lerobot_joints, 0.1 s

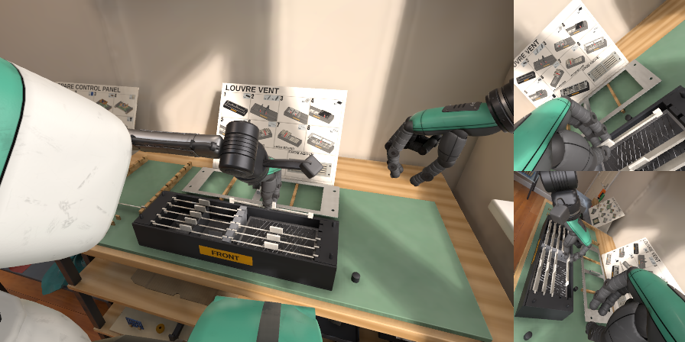R joints 107 93 -64 95 129 -88 -44, 426 -404 262, 11 15 -98, 54 82 18, 15, tips 15 32 124, 23 61 125, 6 62 125, -10 41 66, -21 39 60. L joints 116 -1 -90 93 61 -86 86, 480 -175 140, 10 -1 -100, -98 16 -10, 0, tips 15 -40 124, 23 -54 125, 6 -54 125, -10 -42 56, -22 -41 51. Torso joints 179. Base. Camera 24 -216 499, 84 12 -52, 14 -99 -1
{"right_j1.pos": 107.4, "right_j2.pos": 92.8, "right_j3.pos": -64.2, "right_j4.pos": 95.5, "right_j5.pos": 129.2, "right_j6.pos": -88.1, "right_j7.pos": -43.9, "right_grip.pos": 15, "right_thumb_x.pos": 15.4, "right_thumb_y.pos": 31.8, "right_thumb_z.pos": 124.1, "right_index_x.pos": 23.3, "right_index_y.pos": 61.4, "right_index_z.pos": 125.0, "right_middle_x.pos": 5.8, "right_middle_y.pos": 61.7, "right_middle_z.pos": 125.0, "right_ring_x.pos": -9.5, "right_ring_y.pos": 40.6, "right_ring_z.pos": 66.3, "right_little_x.pos": -20.9, "right_little_y.pos": 39.3, "right_little_z.pos": 59.5, "left_j1.pos": 115.8, "left_j2.pos": -0.9, "left_j3.pos": -89.6, "left_j4.pos": 92.8, "left_j5.pos": 61.4, "left_j6.pos": -86.4, "left_j7.pos": 86.0, "left_grip.pos": 0, "left_thumb_x.pos": 14.9, "left_thumb_y.pos": -39.6, "left_thumb_z.pos": 124.4, "left_index_x.pos": 23.5, "left_index_y.pos": -54.0, "left_index_z.pos": 125.4, "left_middle_x.pos": 5.9, "left_middle_y.pos": -53.8, "left_middle_z.pos": 125.4, "left_ring_x.pos": -9.8, "left_ring_y.pos": -42.5, "left_ring_z.pos": 56.1, "left_little_x.pos": -21.6, "left_little_y.pos": -41.5, "left_little_z.pos": 50.8, "t1.pos": 179.2, "forward.pos": 0.0, "left.pos": 0.0, "turn_left.pos": 0.0}

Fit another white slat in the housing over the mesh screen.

{"right_j1.pos": 107.7, "right_j2.pos": 92.6, "right_j3.pos": -63.8, "right_j4.pos": 95.4, "right_j5.pos": 129.1, "right_j6.pos": -88.4, "right_j7.pos": -43.5, "right_grip.pos": 16, "right_thumb_x.pos": 15.4, "right_thumb_y.pos": 31.5, "right_thumb_z.pos": 123.8, "right_index_x.pos": 23.4, "right_index_y.pos": 61.4, "right_index_z.pos": 125.0, "right_middle_x.pos": 5.8, "right_middle_y.pos": 61.8, "right_middle_z.pos": 125.0, "right_ring_x.pos": -9.6, "right_ring_y.pos": 40.6, "right_ring_z.pos": 66.3, "right_little_x.pos": -21.6, "right_little_y.pos": 39.4, "right_little_z.pos": 59.0, "left_j1.pos": 116.3, "left_j2.pos": -4.4, "left_j3.pos": -91.1, "left_j4.pos": 90.3, "left_j5.pos": 61.3, "left_j6.pos": -85.3, "left_j7.pos": 87.8, "left_grip.pos": 0, "left_thumb_x.pos": 16.5, "left_thumb_y.pos": -53.7, "left_thumb_z.pos": 119.4, "left_index_x.pos": 22.2, "left_index_y.pos": -47.5, "left_index_z.pos": 122.9, "left_middle_x.pos": 5.6, "left_middle_y.pos": -47.4, "left_middle_z.pos": 122.2, "left_ring_x.pos": -10.0, "left_ring_y.pos": -42.3, "left_ring_z.pos": 55.9, "left_little_x.pos": -21.1, "left_little_y.pos": -41.1, "left_little_z.pos": 51.7, "t1.pos": 176.9, "forward.pos": 0.0, "left.pos": 0.0, "turn_left.pos": 0.0}
